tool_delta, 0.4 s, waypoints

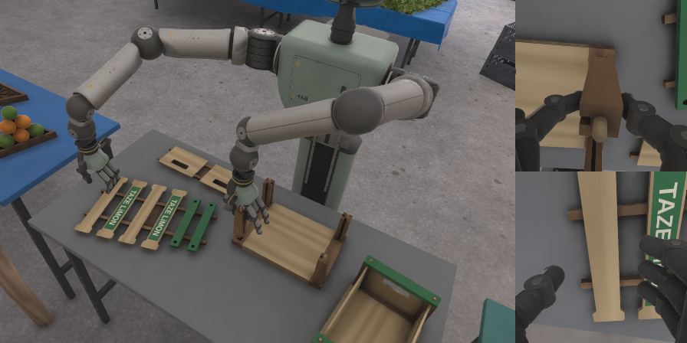R -480 929 884, 0 100 0, 97 0 -25, 64, tips 0 -42 145, 23 40 147, 0 40 147, -23 40 147. L 1 881 728, -1 100 -1, -87 0 50, 22, tips 0 21 144, 23 -78 145, 0 -19 145, -23 -78 145. Base. Camera 1827, 4 69 72, 100 -6 0

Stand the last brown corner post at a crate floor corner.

R500500500500500500501t500500500i500500500m500500500r500500500 L500500510499500500486t500474487i500500500m500537480r500500500 B500501500
